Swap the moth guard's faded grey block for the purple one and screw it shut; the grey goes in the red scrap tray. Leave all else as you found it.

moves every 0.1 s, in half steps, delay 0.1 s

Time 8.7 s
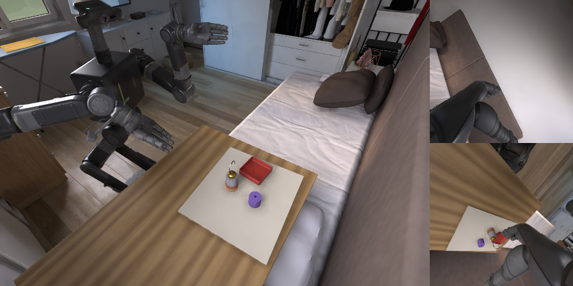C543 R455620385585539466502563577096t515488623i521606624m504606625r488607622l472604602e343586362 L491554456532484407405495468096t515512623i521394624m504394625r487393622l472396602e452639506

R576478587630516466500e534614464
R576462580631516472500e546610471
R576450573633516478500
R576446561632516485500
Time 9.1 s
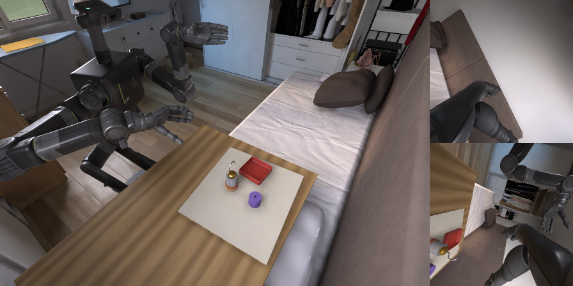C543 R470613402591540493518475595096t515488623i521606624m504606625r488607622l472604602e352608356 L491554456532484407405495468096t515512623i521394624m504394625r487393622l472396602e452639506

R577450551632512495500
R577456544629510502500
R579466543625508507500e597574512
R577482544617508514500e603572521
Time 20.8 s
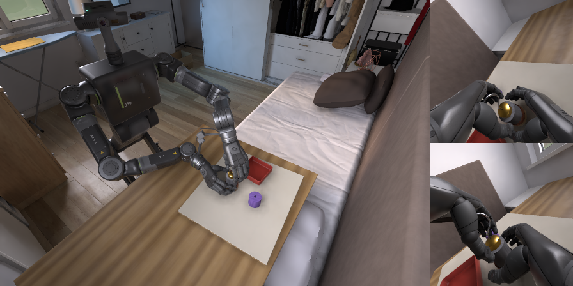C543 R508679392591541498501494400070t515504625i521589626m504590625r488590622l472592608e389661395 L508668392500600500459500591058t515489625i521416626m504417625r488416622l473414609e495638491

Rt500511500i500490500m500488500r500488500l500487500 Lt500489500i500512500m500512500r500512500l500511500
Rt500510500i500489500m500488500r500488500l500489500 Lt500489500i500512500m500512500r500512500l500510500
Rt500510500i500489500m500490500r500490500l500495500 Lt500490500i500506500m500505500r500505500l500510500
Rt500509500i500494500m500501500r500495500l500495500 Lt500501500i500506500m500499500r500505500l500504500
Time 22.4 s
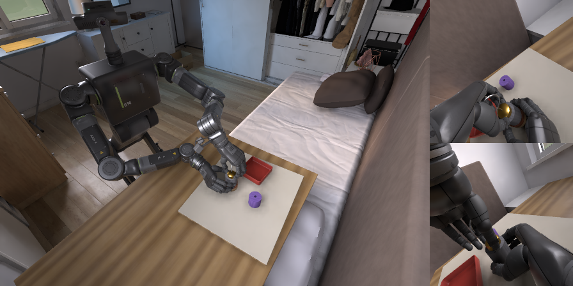C543 R508679392592540498501493400039t516519624i521573626m505574626r488574622l472568609e389661395 L508668392499600500406500535028t513475624i521434625m504431626r488438622l472436610e485636476

L499496498502402499500i500513496e433450417
L497496499502424499500e445440435
L499494503499452498500t511473491
L501494502500476500500t514473491
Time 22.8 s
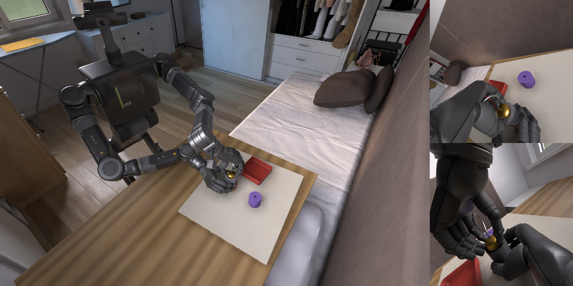C543 R508679391592540499502493400038t516520624i521572626m505574626r488574622l472568609e389661395 L508668391500600500403500474027t508475623i522435625m505430626r488438622l472436610e475627463

L501496502500492500500
L501496502
Rt499526493
Rt500529491i499481495m500488496r500494499 Lt506479494i499510497m500509497
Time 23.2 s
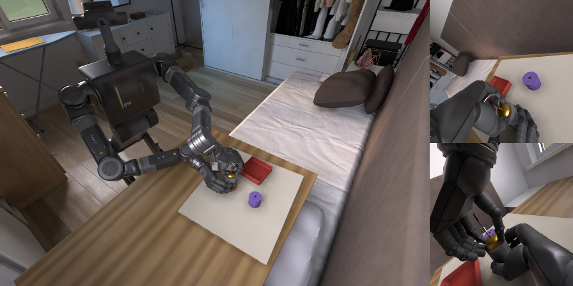C543 R508679391592540498501493400038t516520624i521573626m505574626r488574622l472568609e389661395 L508668391500600500405500469028t514475624i521434625m505430626r488438622l472436610e474627462

Rt500532490i499479494 Lt502493499i500504499m500503499
Lt500501500i500499500m500499500r500499500l500499500
Lt500501500m500498500r500498500l500498500
Lt501501500i500498500m500497500r500497500l500497500
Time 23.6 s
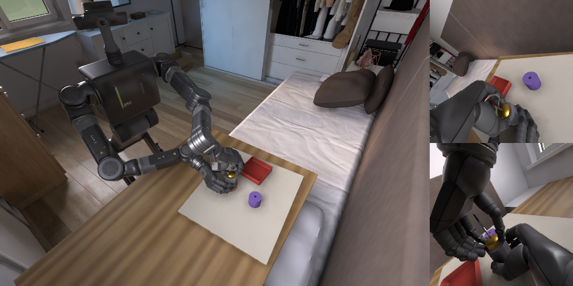C543 R508679391592540498501493400038t516520624i521572625m505573626r488574622l472568609e389661395 L508668391500600500405500468031t513478624i521433625m505430626r488438622l472436610e474627462

Rt500532490i500481495 Lt501501500i500497500m500497500r500497500l500497500
Rt500530491i500482496m499489497 Lt501505500i500494500m500495500r500493500l500493500
Rt500529491i499483496m499490497 Lt501510499i500490500m500491499r500488500l500487500
Rt500528492i499484496r500495499 Lt501510500i500488500m500491499r500488500l500484500
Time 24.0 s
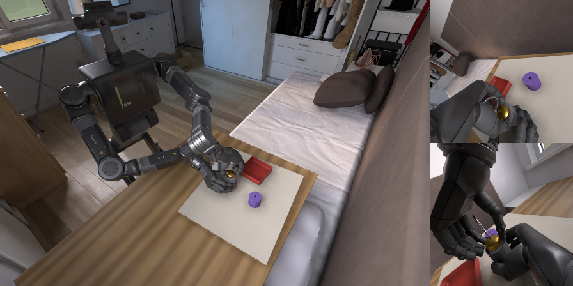C543 R508679392592540498501493400038t515520624i522571625m505573625r488574622l472568609e389661395 L508668391500600500405500468037t514480624i521429625m505426626r488433622l472431610e473626462

Rt500526493i499485496 Li500492500r500488500
Rm499491497 Lt500502501
Rt500525493i499486496
Lt500499500m499500500
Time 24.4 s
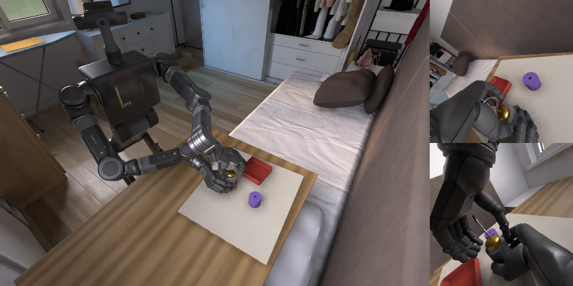C543 R508679392592540498501493400038t515519624i522571625m505573625r488574622l472568609e389661395 L508668391500600500405500468057t515489625i521418625m505417625r488418622l472416610e473626462

Rt500527493i499485497 L499492503e506488501
Rt501532491i499483496m500490498 L501486502e504482500
Rt501534489i499482495m500489497r500495499 L503478501e503478498
Rt501533490 L507476500e501478494
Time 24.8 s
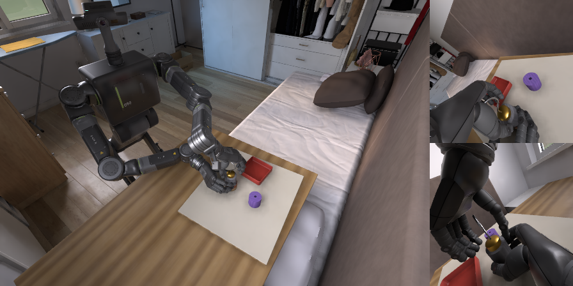C543 R508679392592540498501493400038t515519624i521571625m505573625r488573621l472568609e389661395 L508666391500600500405500468056t515488624i521418625m504417625r488417622l472415610e474624462

Rt501532490i499483495 L519480497e495472492
R498508501 L532484491e483466485
Rt501531491i499484496m499490497 L538490493e479466478
L536494494e473472479
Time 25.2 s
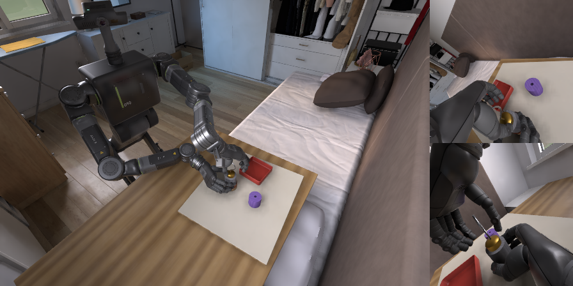C543 R508679392592540498501493400038t515519624i521571625m505573625r488573621l472568609e389661395 L513663390500600500405500468056t515489624i521418625m504417625r488417622l472415610e472617459

L529494498
Rt501529492i499485496m500491498 L519496500
Rt501528492r501496499 L509498504
hold
